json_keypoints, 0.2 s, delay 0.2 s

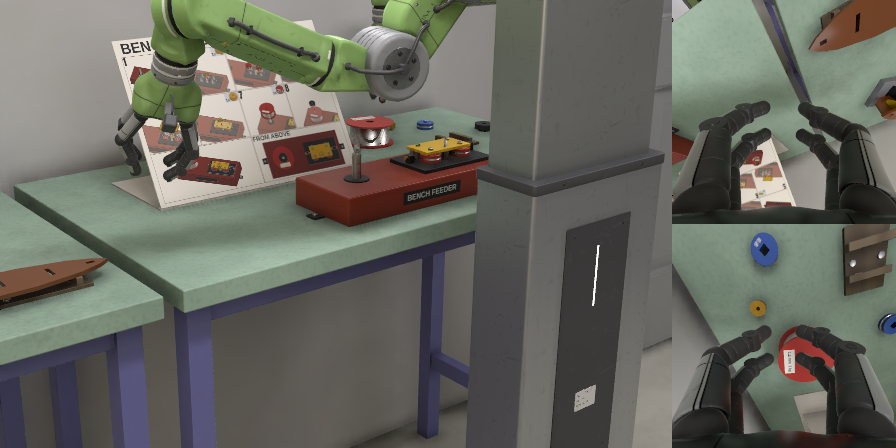R 608 -257 91, -2 0 -100, -97 23 2, 26, tips 19 -21 147, 18 21 147, -18 21 147, -18 -21 146. L 243 480 151, 41 4 -91, 42 88 22, 30, tips 18 23 146, 18 -23 146, -18 -23 147, -18 23 147. Base. Camera -1075 1152 569, 75 -57 -33, -60 -80 0
{"right": {"points": [610.0, -257.2, 211.3, 630.3, -262.1, 90.9, 585.5, -251.6, 91.7], "thumb": [18.7, -21.1, 146.8], "index": [18.4, 21.0, 146.6], "middle": [-18.4, 21.0, 146.6], "ring": [-18.4, -20.8, 146.4]}, "left": {"points": [194.0, 475.8, 260.7, 253.4, 502.2, 156.7, 232.4, 458.0, 145.7], "thumb": [18.5, 22.9, 146.1], "index": [18.4, -23.3, 146.2], "middle": [-18.4, -23.0, 146.7], "ring": [-18.4, 23.0, 146.8]}, "base": [0.0, 0.0, 0.000]}

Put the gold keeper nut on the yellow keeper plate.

{"right": {"points": [639.1, -295.1, 184.9, 662.2, -295.5, 64.9, 615.9, -293.5, 64.9], "thumb": [18.7, -21.2, 146.9], "index": [18.4, 21.3, 146.7], "middle": [-18.4, 21.3, 146.7], "ring": [-18.4, -21.5, 146.7]}, "left": {"points": [194.5, 475.4, 260.8, 253.7, 501.8, 156.8, 232.8, 457.6, 145.8], "index": [18.4, -22.6, 146.2], "middle": [-18.4, -22.3, 146.2], "ring": [-18.4, 23.1, 146.9]}, "base": [0.1, 0.1, 0.000]}
